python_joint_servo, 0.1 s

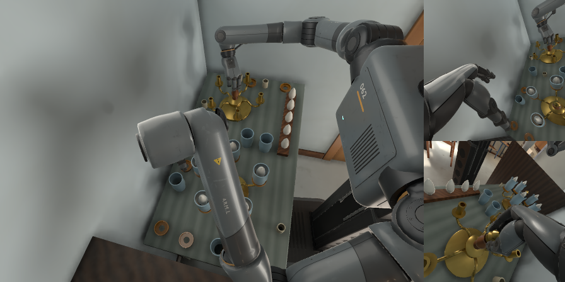R joints 11 62 -11 75 97 -97 -110, 425 -486 180, 0 -1 -100, -25 97 -1, 21, tips 16 25 124, 25 63 125, 6 62 125, -13 40 66. L joints 53 35 -22 114 65 -96 12, 559 48 524, 0 -1 -100, -62 78 -1, 96, tips 17 13 122, 29 -106 123, 6 -107 125, -13 -40 67. Torso joints 850. Base. Camera 394 319 1018, 12 -51 -86, -99 -9 -8
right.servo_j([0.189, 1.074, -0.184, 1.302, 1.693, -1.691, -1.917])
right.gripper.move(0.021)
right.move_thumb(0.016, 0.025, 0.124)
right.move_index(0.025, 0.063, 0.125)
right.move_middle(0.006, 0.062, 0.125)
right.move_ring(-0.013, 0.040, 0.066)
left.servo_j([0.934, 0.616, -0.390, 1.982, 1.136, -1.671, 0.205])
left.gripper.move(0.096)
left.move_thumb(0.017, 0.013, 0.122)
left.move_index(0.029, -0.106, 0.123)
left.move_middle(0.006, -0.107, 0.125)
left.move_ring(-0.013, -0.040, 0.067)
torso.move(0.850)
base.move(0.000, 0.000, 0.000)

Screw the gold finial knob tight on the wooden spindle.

right.servo_j([-0.007, 1.086, -0.026, 1.437, 1.733, -1.461, -1.588])
right.gripper.move(0.004)
right.move_thumb(0.019, 0.044, 0.119)
right.move_index(0.024, 0.054, 0.122)
right.move_middle(0.006, 0.056, 0.122)
right.move_ring(-0.013, 0.040, 0.064)
left.servo_j([0.933, 0.616, -0.389, 1.984, 1.136, -1.671, 0.205])
